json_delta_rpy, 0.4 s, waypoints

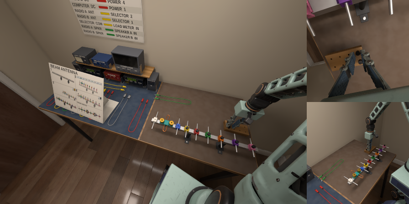R 502 -40 61, 0 0 -100, -27 96 -1, 20. Head 33 52. Camera -17 177 675, 52 34 -78, 55 -84 0

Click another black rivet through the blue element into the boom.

{"arm": {"position": {"x": -0.5, "y": -0.3, "z": -14.8}, "rotation": {"roll": 0.2, "pitch": 0.0, "yaw": -0.2}}, "head": {"pan": -0.2, "tilt": 0.0}}
